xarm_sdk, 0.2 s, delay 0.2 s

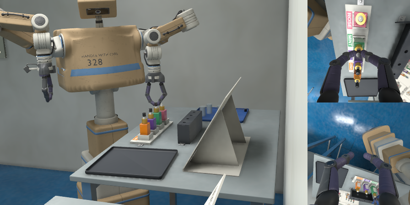R 269 -326 1071, 0 0 -100, -92 40 0, 23, tips 0 -20 146, 0 20 146. L 305 156 986, 0 0 -100, 65 76 0, 7, tips 0 12 145, 0 -12 145. Base. Camera 1822 -567 1357, -88 41 -21, 43 90 -5
right.set_servo_cartesian([268.7, -326.5, 1071.1, 179.9, 0.1, -113.7])
right.set_gripper_position(155)
right.move_thumb(0.0, -19.9, 146.4)
right.move_index(0.0, 19.7, 146.2)
left.set_servo_cartesian([305.2, 156.2, 986.5, 179.8, 0.0, 139.6])
left.set_gripper_position(46)
left.move_thumb(0.0, 11.7, 144.8)
left.move_index(0.0, -11.6, 145.4)
base.move(0.0, 0.0, 0.0)

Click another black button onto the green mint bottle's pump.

right.set_servo_cartesian([269.0, -326.6, 1070.8, 179.9, 0.0, -113.7])
right.set_gripper_position(154)
left.set_servo_cartesian([305.8, 156.8, 976.8, 179.8, 0.0, 139.6])
left.set_gripper_position(45)
left.move_thumb(0.0, 14.1, 144.9)
left.move_index(0.0, -13.9, 145.7)
